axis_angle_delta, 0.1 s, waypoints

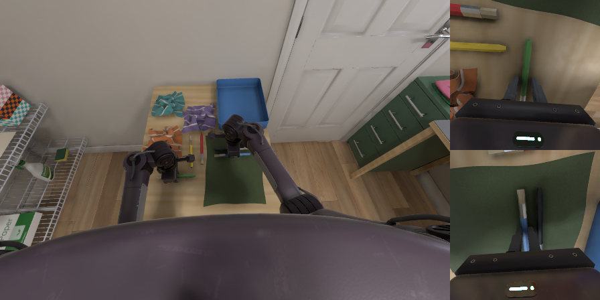R 502 -51 777, 0 0 -100, 100 1 0, 13. L 404 195 774, 0 0 -100, -100 -5 0, 28. Base. Camera 121 -2 1500, 49 -2 -87, -4 -100 0

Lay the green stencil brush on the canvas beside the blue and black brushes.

right position: 0.0 0.0 0.1; rotation: 0.35 -0.93 0.09 0.1; gripper: 1.9
left position: 0.0 0.0 0.0; rotation: 0.40 -0.91 -0.09 0.1; gripper: 2.4
base: 0.0 0.0 0.0
